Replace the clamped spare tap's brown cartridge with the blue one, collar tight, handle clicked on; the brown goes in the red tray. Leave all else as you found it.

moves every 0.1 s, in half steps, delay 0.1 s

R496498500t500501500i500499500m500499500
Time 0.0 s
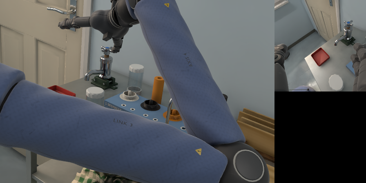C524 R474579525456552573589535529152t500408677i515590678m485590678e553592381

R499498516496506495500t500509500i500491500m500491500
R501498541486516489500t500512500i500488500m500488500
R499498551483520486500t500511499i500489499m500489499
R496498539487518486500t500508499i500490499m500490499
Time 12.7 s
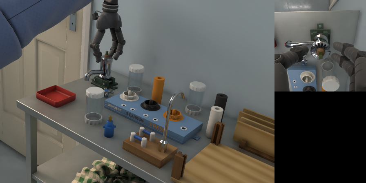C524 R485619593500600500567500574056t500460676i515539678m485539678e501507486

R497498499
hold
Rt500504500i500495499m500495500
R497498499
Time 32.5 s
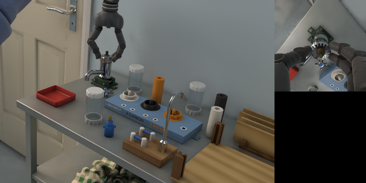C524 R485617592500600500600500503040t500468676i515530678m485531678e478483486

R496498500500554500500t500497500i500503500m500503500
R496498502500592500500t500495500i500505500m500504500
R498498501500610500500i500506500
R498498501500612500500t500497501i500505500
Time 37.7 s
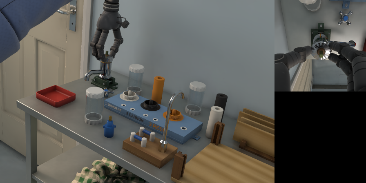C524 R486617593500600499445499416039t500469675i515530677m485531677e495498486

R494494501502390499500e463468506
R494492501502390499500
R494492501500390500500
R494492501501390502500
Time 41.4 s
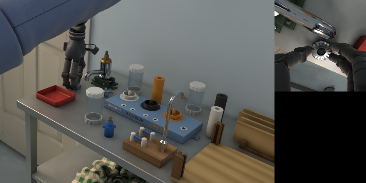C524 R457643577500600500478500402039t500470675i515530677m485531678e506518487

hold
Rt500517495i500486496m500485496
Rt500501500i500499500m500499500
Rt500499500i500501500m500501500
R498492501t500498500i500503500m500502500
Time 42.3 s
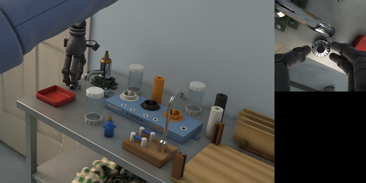C524 R458638577499600500478500402045t500466676i515534678m485534678e506514486

R534392522t500498500e482444484
R553402533t500498500i500501500e476450491
R568418543e474464501
R577434548e461458507
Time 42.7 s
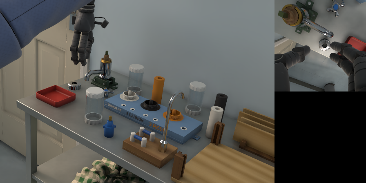C524 R465616581499600500478500402048t500464676i515535678m485535678e503502481

R580456549e458468515
R570476542
R546512527
R518542511
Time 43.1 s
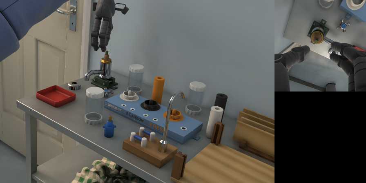C524 R483605592499600499478499402049t500464676i515535678m485535678e496496484

R503550503
R497538499
R495520498
hold
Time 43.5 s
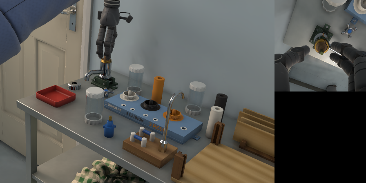C524 R486615593499600499478499402049t500464676i515535678m485535678e498502486

hold
hold
R498498501t500503500i500496500m500496500
Rt500504500m500495500
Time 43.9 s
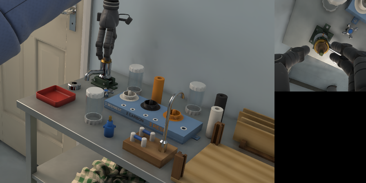C524 R485616593500600500478500402049t500464676i515535678m485535678e498502486

Ri500496500m500495500
Rt500504500i500496500m500495500
Rt500504500i500496500m500495500
Ri500496500m500495500
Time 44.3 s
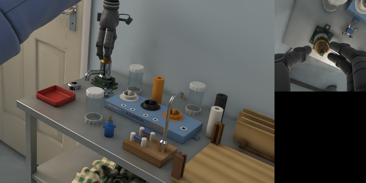C524 R486616593500600500478500402038t500469676i515530678m485529678e498502486

R498498501t500504500i500496500m500495500
Ri500496500m500495500
Rt500504500i500496500m500495500
Rt500504500i500496500m500495500
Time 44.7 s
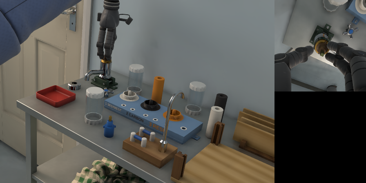C524 R486616594500600500478500402028t500473676i515525678m485523678e498502486

Ri500496500m500495500
Rt500504500i500496500m500495500
Ri500496500m500495500
Rt500504500i500496500m500495500
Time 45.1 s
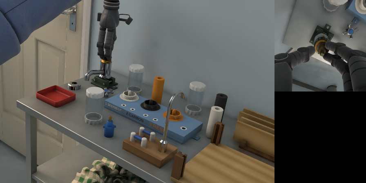C524 R486616594500600500478500402019t500477676i515520678m485517678e498502486

Rt500504501i500496501m500499500
Ri500496501
Rt500504500i500495500m500501499
Rt500505500i500494500
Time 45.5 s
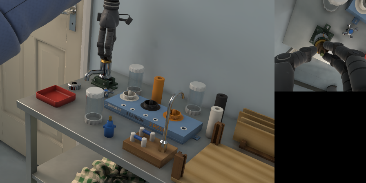C524 R486616594500600500478500402012t500482677i515516679m485516678e498502486

Rt500505500i500499500
Rt500501500i500498499
Rt500509496i500491496m500492498
Rt500518490i500483492m500484494
Rt500525486i500478489m500479491
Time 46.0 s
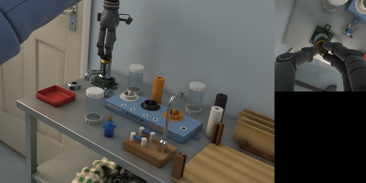C524 R486616594500600500478500402008t500485677i515514679m485516678e498502486

Rt500519490i500483493m500485494
R497494499t500515493i500487495m500487495
R497482499
R496470500
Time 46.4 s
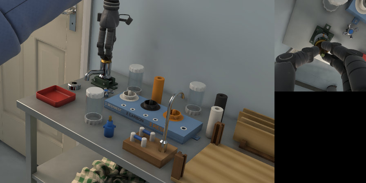C524 R486616594500600500478500402004t500487675i515511677m485514677e498502486

R496462500t500517492i500486494m500486494
R497454497t500519490i500484493m500484493
R496440495t500522489i500482492m500482492
R489434490t500523488m500481492
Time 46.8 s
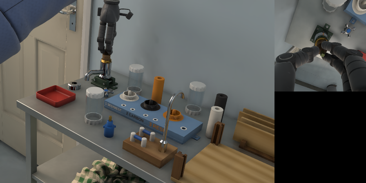C524 R485609594500600500478500402004t500487675i515511677m485514677e497499485

R466454465i500482492e501470478
R443484438e521478464
R427504419t500520490i500484493m500483493e535488457
R420514412t500522488i500482492m500481492e539496460
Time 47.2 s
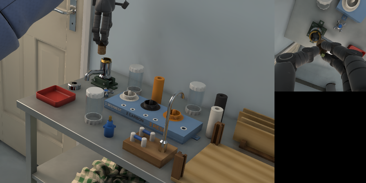C524 R479600586500600500478500402003t500487675i515511677m485514677e498491478

R417522411e535502466
R414528410e531508472
R415536411e528514480
R420542413e525518488
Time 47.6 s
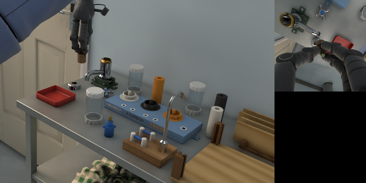C524 R461605567500600501478501402003t500487675i515511677m485514677e505490470

R426556422498500501500e524528500
R438570432e520538510
R458568458t500520490i500484493m500482492
R480552481i500483493
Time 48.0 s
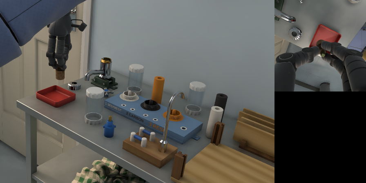C524 R446617550501600500478501402003t500487675i515511677m485514677e510495469

R492528493t500522488i500482492m500481491
Rt500517491i500486494m500484493
Rt500515493i500488495m500487494
hold
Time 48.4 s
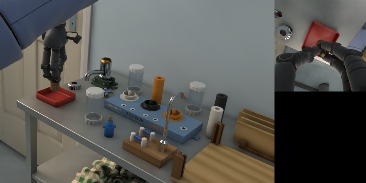C524 R444625547500600500478500402003t500487675i515511677m485514677e511499471

R498502501t500513494i500490496m500489496
R500522504496500502500t500511496i500492497m500491497
R503542507495500504500t500509496i500493497m500492497
R503540507495500504500t500507497i500494498m500493497
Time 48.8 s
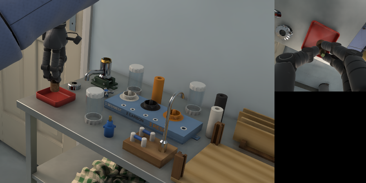C524 R444627548499600499478499402004t500487675i515511678m485515677e511501472

R502526504t500507497i500495498
R497510499498500501500t500506498i500496499m500494498
hold
Rt500505498i500497499m500495498
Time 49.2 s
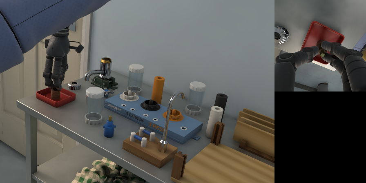C524 R445634549497600496478495403005t500486676i515511678m485515677e512506474

hold
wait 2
Rt500503499i500498499m500498499
Rt500501500i500499500m500500501
Rt500498500i500502500m500501500
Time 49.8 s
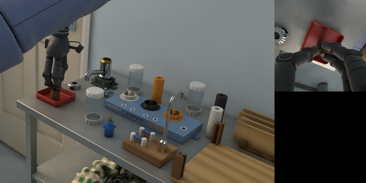C524 R445634548497600496478495403005t500486676i515512678m485515677e512506474

R498492501t500497500i500503500m500503500
R498468501t500496500i500504500m500504500e494478492
R500442496504498498500t500492500i500511500m500508500
R512422479515498493500t500491500i500512500m500509500
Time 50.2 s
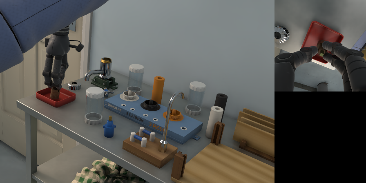C524 R445631549497600496478495403011t500482676i515514678m485518678e512504474

R530418460527496487500i500509500m500505500
R551432434542494481500m500502500
R569452415548492476500i500501500e563464361
R581466408541492479500e565482353
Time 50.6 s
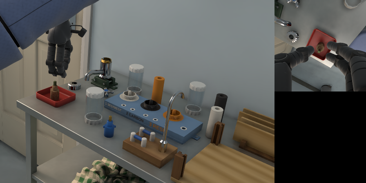C524 R452615541506599516482517403029t500474676i515525678m485525678e519492455

R583470407524490485500e566502353
R585474408503490492500e565516353
R586478410487490500500e554522359
R589482411468490508500e542522375
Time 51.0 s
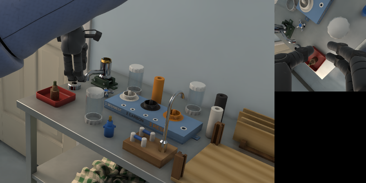C524 R471609521515592536492538408029t500473676i515526678m485525678e532491422

R588484413456490514500e527518406
R580492421454492515500e518516439
R570508428460494514500e514518463
R545538455473498508500
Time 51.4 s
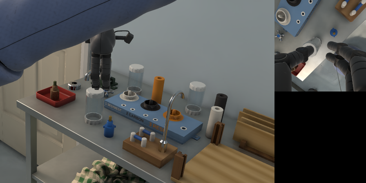C524 R490606501504599512497513401029t500473676i515526678m485525678e539495400

R518566481
R502574495494500501500
R497562499e514532520
R497534499
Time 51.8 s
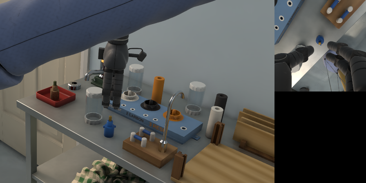C524 R496619494500600500498500400029t500473676i515526678m485525678e542502401

hold
R497498499
hold
hold
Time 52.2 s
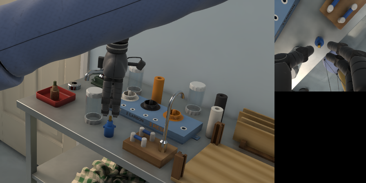C524 R496623494500600500498500400029t500473676i515526678m485525678e543504402

hold
hold
R496496502
hold
